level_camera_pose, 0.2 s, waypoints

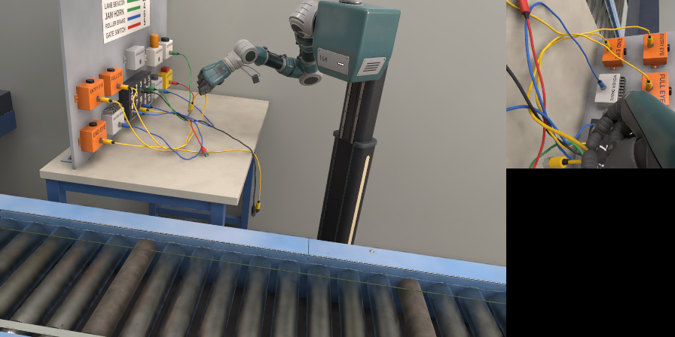R -146 485 1620, -54 77 33, -51 1 -86, 0, tips 18 37 107, 19 52 108, 7 45 63, -10 43 56, -22 42 51. Base. Camera 1486, 4 43 90, 100 -9 0
R463621655446577533449501414000t500500500i500500500m500500500r500500500l500500500 B500500500

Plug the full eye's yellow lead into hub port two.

R465623660450577540438501421000t500506497i501495497m500499501l501500500
